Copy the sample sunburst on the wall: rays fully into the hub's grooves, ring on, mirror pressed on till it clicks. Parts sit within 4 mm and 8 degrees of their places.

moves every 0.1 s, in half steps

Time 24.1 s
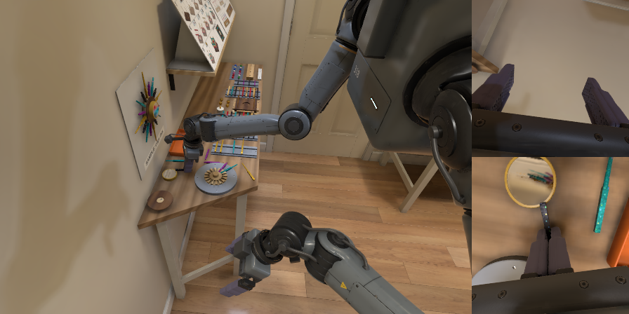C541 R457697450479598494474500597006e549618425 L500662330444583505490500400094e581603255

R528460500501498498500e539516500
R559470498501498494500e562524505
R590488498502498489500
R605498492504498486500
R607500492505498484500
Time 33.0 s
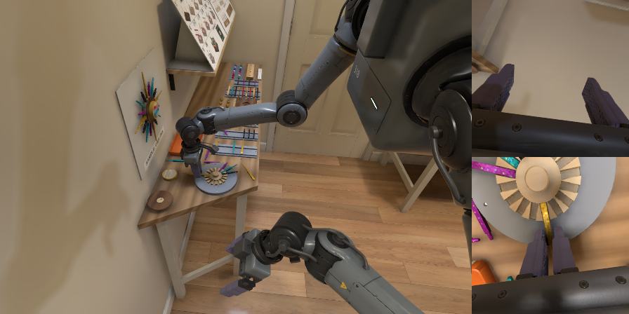C541 R469695442510599499490500401013e549618443 L500662330444583505490500400094e581603255

R497496501
R491476507501498503500
R481458517501496505500
R459470545500494512500
R437490570501490517500
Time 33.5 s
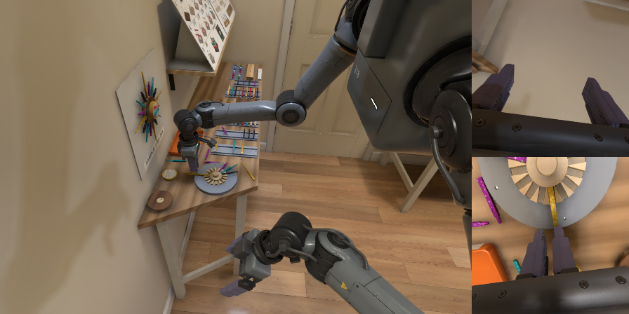C541 R464689447505600499493500400013e547617445 L500662329444583505490500400094e581603255

R431500580502490520500
R435502573500490519500
R449502558501492514500
R463500543501494510500
R482502522
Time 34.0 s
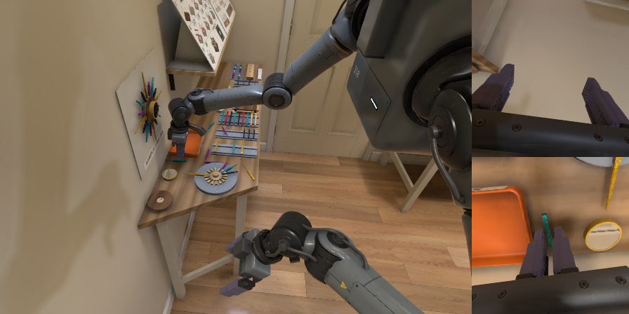C541 R449689465491600500501500400013e537609456 L500662330444583505490500400094e581603255

R496502507499500502500
hold
hold
hold
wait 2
R499500497
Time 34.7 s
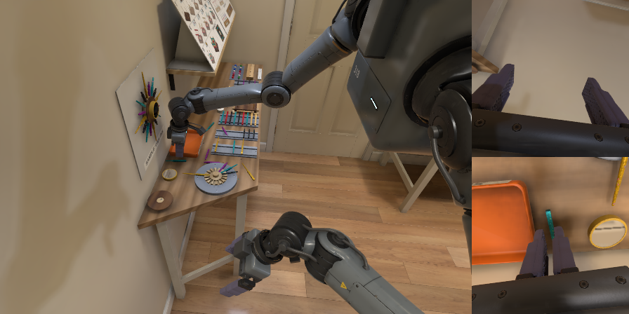C541 R448689465490600500501500400013e537608457 L500662330444583505490500400094e581603255

hold
hold
hold
R488518497
R476534497
R479532499
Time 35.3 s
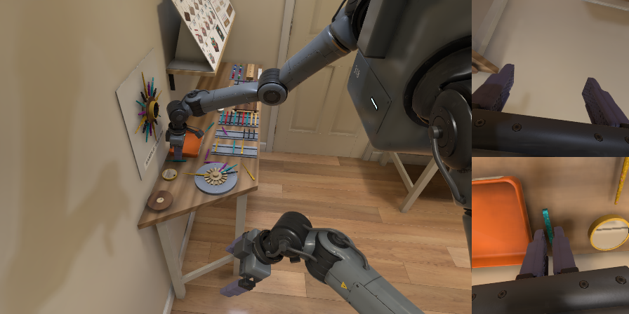C541 R446692465491600500501500400013e532605456 L500662330444583505490500400094e581603255

R490528501
R499524502
R500514500502500501487
hold
R500502500
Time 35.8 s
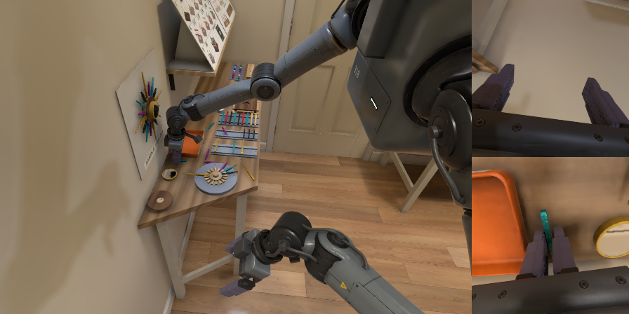C541 R444699465490600500501501400013e528601455 L500662330444583505490500400094e581603255

hold
hold
hold
R501496498
R507482492498498499500
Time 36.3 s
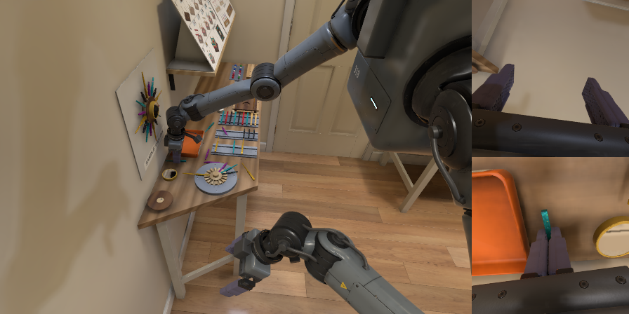C541 R444698465490600500501501400006e528601455 L500662330444583505490500400094e581603255

R516470481498492499500
R532476458500480500500
R544488433500470500500
R553494420500460500500
R551494419498454499500
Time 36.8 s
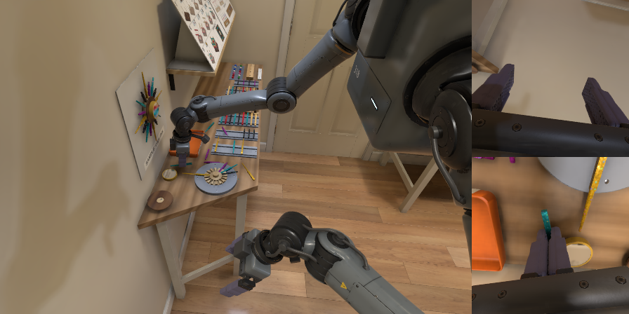C541 R453693451490599498523501403006e543613453 L500662330444583505490500400094e581603255

R553494420498452499500
R551492419498452499500
R548494424498458499500
R542496434500468500500
R532500449500478500500
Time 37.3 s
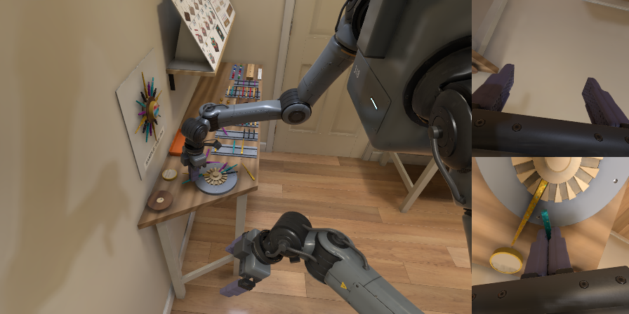C541 R467691431491599494559501420006e554619448 L500662330444583505490500400094e581603255

R523506465498488499500
R515508486
R511508502500498500500
hold
hold
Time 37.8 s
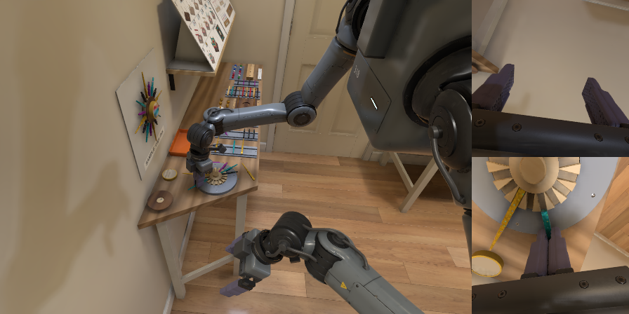C541 R471692427492599494564500423006e556621447 L500662330444583505490500400094e581603255

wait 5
R499500502
hold
hold
hold
R505502503
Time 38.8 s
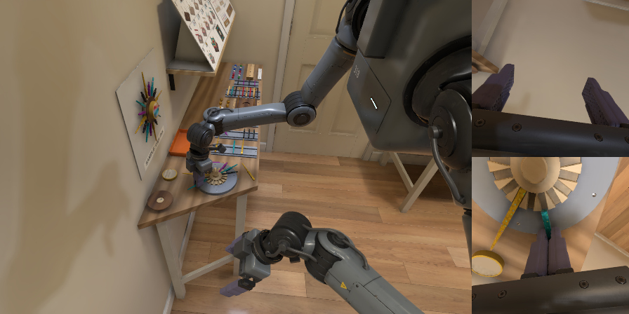C541 R471692427492599493564500423006e556620447 L500662330444583505490500400094e581603255

R509504508
R511506509
R511508509
R511508509
R511508509500500500510
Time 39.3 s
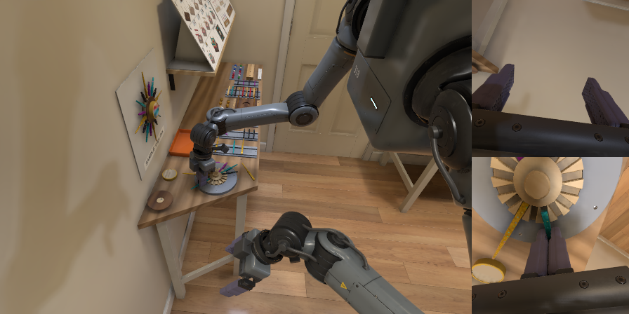C541 R474694430492599493564500423006e559621449 L500662330444583505490500400094e581603255

R506506506500500500507
hold
hold
hold
hold
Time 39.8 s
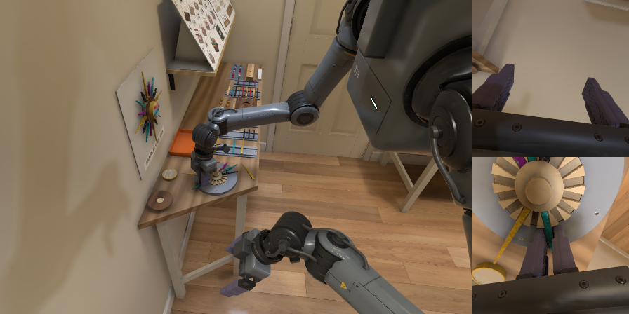C541 R474695430492599493564500423013e560621449 L500662330444583505490500400094e581603255

R500496500
R502478504501498498500
R503462514501492498509e494500490
R503470546501482498500
R501486577504470498500
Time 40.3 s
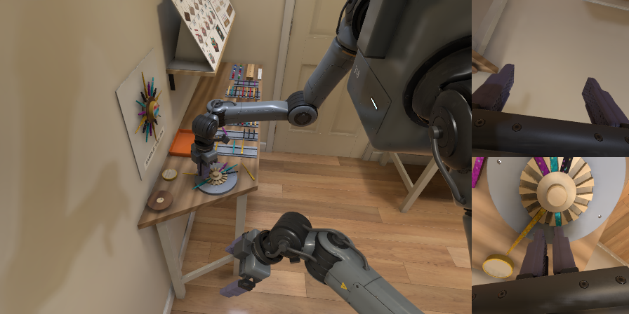C541 R475689437494600494572500430018e559621449 L500662330444583505490500400094e581603255

R501496592505460496500
R502500594506452494500
R502502594506450494500
R500502593507452497500
R500502586505458499500
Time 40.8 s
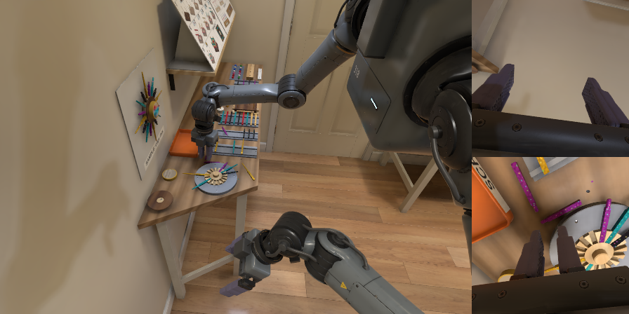C541 R475689463499600498595500468022e552614465 L500662330444583505490500400094e581603255

R501502577504466498500
R501500561503478499500
R499500544502486501500
R500500523
hold
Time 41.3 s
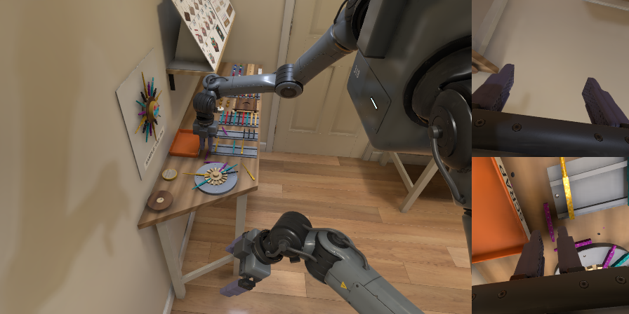C541 R475689476500600500599500484022e550609474 L500662330444583505490500400094e581603255

hold
hold
hold
R498520492
R498536485
R499538486
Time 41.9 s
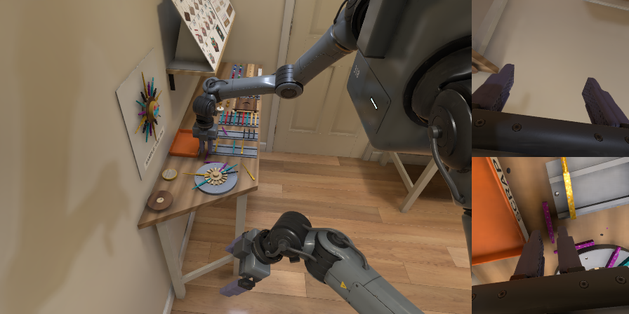C541 R475693474500600500599500484022e550609473 L500662330444583505490500400094e581603255

R499530495
R498520499
R500514500500500500478
hold
hold
